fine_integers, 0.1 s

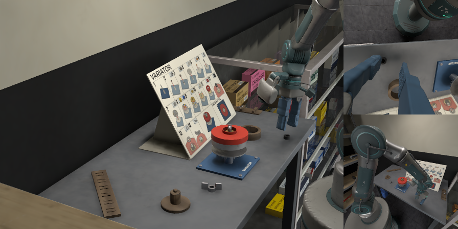R 405 -189 65, 1 16 -99, 6 99 16, 46. Base. Camera -420 1112 719, 67 -64 -38, -70 -72 -1
40477,-18929,6462,962,31207,2505,4646,0,0,0

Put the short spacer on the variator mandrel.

41209,-22234,4411,2049,31111,2516,4646,-23,-1,1
